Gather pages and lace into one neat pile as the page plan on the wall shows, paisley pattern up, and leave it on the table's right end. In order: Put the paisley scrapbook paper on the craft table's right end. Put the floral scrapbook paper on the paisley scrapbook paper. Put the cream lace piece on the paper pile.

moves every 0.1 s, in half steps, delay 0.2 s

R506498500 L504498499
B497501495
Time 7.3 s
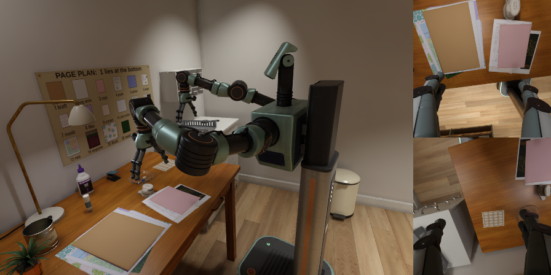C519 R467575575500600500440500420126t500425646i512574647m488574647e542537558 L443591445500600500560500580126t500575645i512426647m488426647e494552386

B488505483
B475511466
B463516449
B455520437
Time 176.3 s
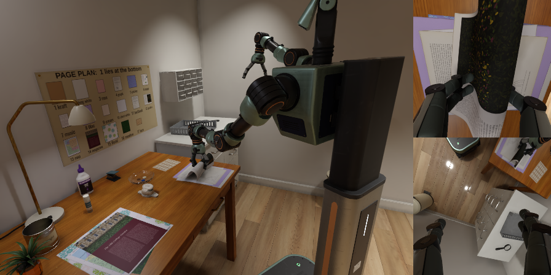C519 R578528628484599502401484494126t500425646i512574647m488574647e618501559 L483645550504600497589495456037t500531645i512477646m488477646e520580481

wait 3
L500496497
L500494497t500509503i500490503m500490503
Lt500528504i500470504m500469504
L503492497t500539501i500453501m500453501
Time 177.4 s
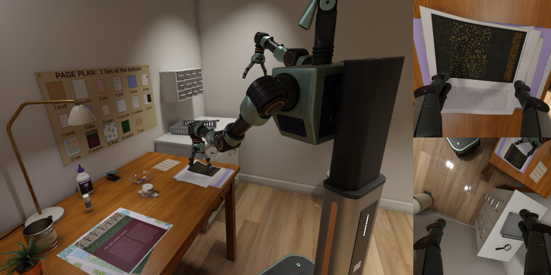C519 R578528628484599502401484494126t500425646i512574647m488574647e618501559 L483643550505600498589495456123t500571647i512432649m488431649e520580481

L464484420t500500499
L454482403501500502500
L449486394
L448490389
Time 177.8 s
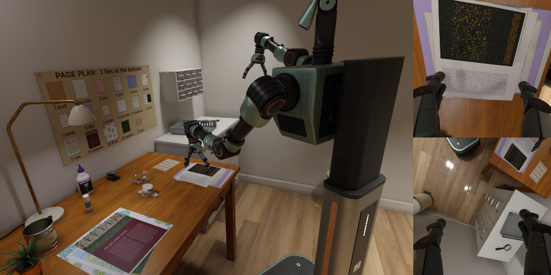C519 R578528628484599502401484494126t500425646i512574647m488574647e618501559 L477639538504600498589495456126t500575645i512426647m488426647e518586474

L447494388498500501500
L448498387
L449502388
L447502388500500500500
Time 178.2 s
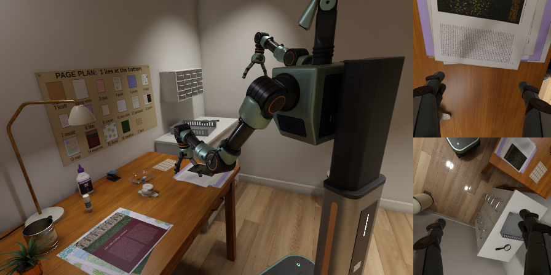C519 R578528628484599502401484494126t500425646i512574647m488574647e618501559 L466637516503600498589497456126t500575645i512426647m488426647e511592455

L448500389501500502500
L449500391
L449500391
L448500389
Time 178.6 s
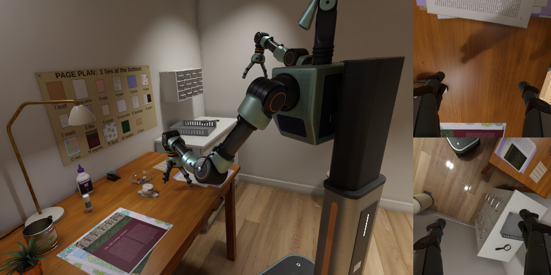C519 R578528628484599502401484494126t500425646i512574647m488574647e618501559 L455638493502600499589497455126t500575645i512426647m488426647e501591432

L448500389501500502500
L449500388
L448500389
L449500391
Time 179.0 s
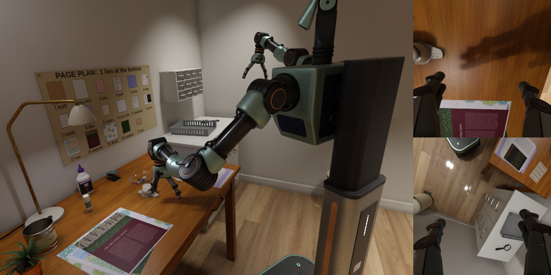C519 R578528628484599502401484494126t500425646i512574647m488574647e618501559 L444639470502600499589498455126t500575645i512426647m488426647e492580409

L446500391501500502500
L445500392
L445500392
L447502395500500503500
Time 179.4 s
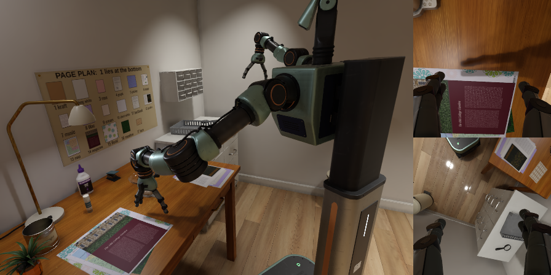C519 R578528628484599502401484494126t500425646i512574647m488574647e618501559 L433639448501600500589499455126t500575645i512426647m488426647e485561393

L459518406
L470536418
L482550442
L491550465
